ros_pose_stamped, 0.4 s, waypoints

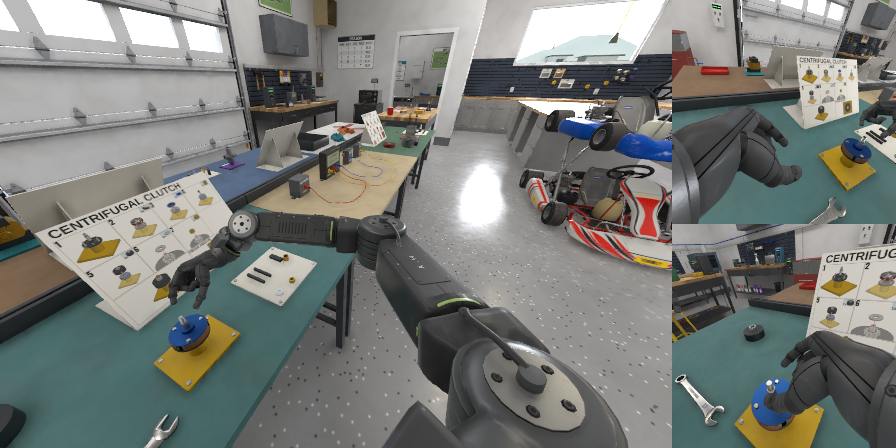R 559 -24 149, -44 57 -69, 79 61 -1, 26, tips 13 13 105, 13 66 105, 6 37 61, -8 34 54, -17 32 48. L 431 233 202, 20 -72 -67, -97 -26 -1, 18, tips 13 -18 105, 12 -61 106, 5 -37 62, -8 -33 55, -18 -33 50. Base. Camera 120 -57 544, 63 -56 -54, -66 -75 0
right_pose: {position: {x: 0.5589, y: -0.0235, z: 0.1494}, orientation: {x: -0.408, y: -0.825, z: -0.169, w: 0.353}}
right_gripper: {position: 0.0260}
right_thumb: {thumb_x: 0.0127, thumb_y: 0.0128, thumb_z: 0.1045}
right_index: {index_x: 0.0133, index_y: 0.0661, index_z: 0.1050}
right_middle: {middle_x: 0.0057, middle_y: 0.0366, middle_z: 0.0613}
right_ring: {ring_x: -0.0078, ring_y: 0.0340, ring_z: 0.0538}
right_little: {little_x: -0.0175, little_y: 0.0322, little_z: 0.0484}
left_pose: {position: {x: 0.4314, y: 0.2327, z: 0.2023}, orientation: {x: 0.723, y: -0.557, z: 0.326, w: 0.247}}
left_gripper: {position: 0.0181}
left_thumb: {thumb_x: 0.0126, thumb_y: -0.0181, thumb_z: 0.1046}
left_index: {index_x: 0.0123, index_y: -0.0607, index_z: 0.1058}
left_middle: {middle_x: 0.0053, middle_y: -0.0369, middle_z: 0.0620}
left_ring: {ring_x: -0.0082, ring_y: -0.0335, ring_z: 0.0553}
left_little: {little_x: -0.0182, little_y: -0.0329, little_z: 0.0497}
base: {forward: 0.0000, left: 0.0000, turn_left: 0.000}

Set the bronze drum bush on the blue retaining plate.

right_pose: {position: {x: 0.5690, y: -0.0490, z: 0.1598}, orientation: {x: -0.407, y: -0.825, z: -0.170, w: 0.355}}
right_gripper: {position: 0.0262}
right_thumb: {thumb_x: 0.0129, thumb_y: 0.0124, thumb_z: 0.1045}
right_index: {index_x: 0.0123, index_y: 0.0660, index_z: 0.1052}
right_middle: {middle_x: 0.0057, middle_y: 0.0367, middle_z: 0.0615}
right_ring: {ring_x: -0.0083, ring_y: 0.0340, ring_z: 0.0549}
right_little: {little_x: -0.0173, little_y: 0.0327, little_z: 0.0496}
left_pose: {position: {x: 0.4315, y: 0.2320, z: 0.2025}, orientation: {x: 0.724, y: -0.557, z: 0.326, w: 0.246}}
left_thumb: {thumb_x: 0.0128, thumb_y: -0.0179, thumb_z: 0.1046}
left_index: {index_x: 0.0127, index_y: -0.0607, index_z: 0.1057}
left_middle: {middle_x: 0.0052, middle_y: -0.0366, middle_z: 0.0615}
left_ring: {ring_x: -0.0082, ring_y: -0.0335, ring_z: 0.0549}
left_little: {little_x: -0.0178, little_y: -0.0330, little_z: 0.0493}
